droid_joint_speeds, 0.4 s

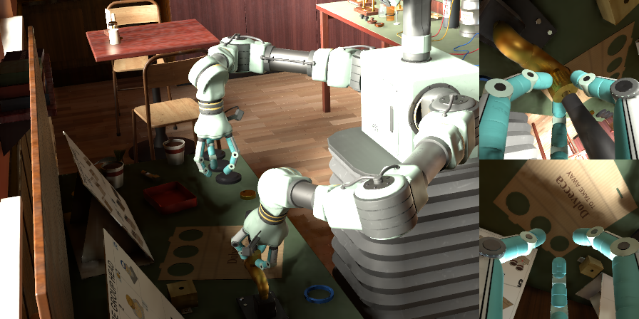R joints 97 40 -89 109 -122 115 121, 471 -182 225, 0 -1 -100, -1 100 -1, 36, tips 0 -26 146, 23 13 147, -23 13 147. L joints 86 48 -100 120 -116 59 45, 454 105 125, 15 -47 -87, 96 -15 25, 27, tips 0 23 146, 16 -8 144, -21 -12 146. Torso joints 385. Base. Camera 792 1542 952, -20 -91 -37, -97 24 -7

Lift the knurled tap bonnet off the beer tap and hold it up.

[0.00, 0.00, 0.00, 0.00, 0.00, 0.00, 0.00, 0.74, 0.000, 0.000, 0.000, 0.000, 0.000, 0.000, 0.000, 0.000, 0.000, -0.17, -0.27, 0.12, 0.46, -1.43, 1.13, 1.94, 0.92, 0.000, -0.016, -0.009, -0.020, 0.013, -0.011, 0.021, 0.012, -0.014, -0.001, 0.000, 0.000, 0.000]
